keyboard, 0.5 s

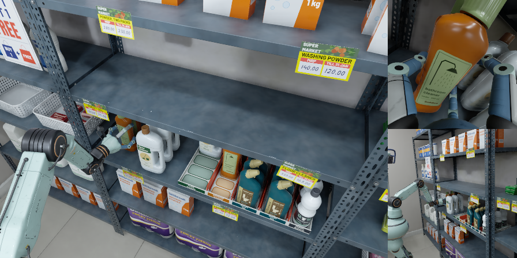R -320 935 977, 55 -1 83, 83 3 -55, 92, tips 0 -58 148, 44 28 147, -44 28 147. Base. Camera 1071, 0 69 72, 100 0 0

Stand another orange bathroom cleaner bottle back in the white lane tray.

> a2 r13 s1 x13 thumb 0 -13 1 index 11 12 3 middle -9 13 3
